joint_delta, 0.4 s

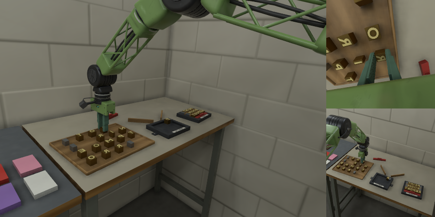R joints -5 69 63 0 48 -88, 1089 87 16, 0 0 -100, 100 5 0, 25. Torso joints 816. Base. Camera 370 531 395, 62 -72 -30, -74 -67 8

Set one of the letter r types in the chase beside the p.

R500494503500502500488 B500500500
